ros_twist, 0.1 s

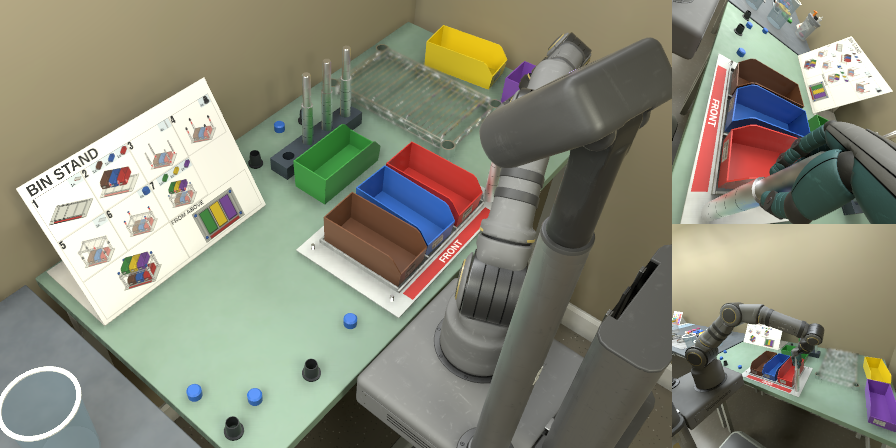R 272 -377 168, -1 -1 -100, 58 81 -1, 12, tips 12 24 104, 18 51 105, 3 48 105. Base. Camera -201 671 1146, 44 -51 -74, -75 -66 1

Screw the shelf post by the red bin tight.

twist: {linear: {x: 0.000, y: 0.000, z: 0.000}, angular: {x: -0.01, y: 0.01, z: -2.02}}
gripper: {position: 0.000}
thumb: {thumb_x: 0.005, thumb_y: 0.016, thumb_z: -0.005}
index: {index_x: 0.003, index_y: -0.022, index_z: -0.005}
middle: {middle_x: 0.000, middle_y: 0.000, middle_z: 0.000}
cmd_vel: {linear: {x: 0.000, y: 0.000}, angular: {z: 0.00}}
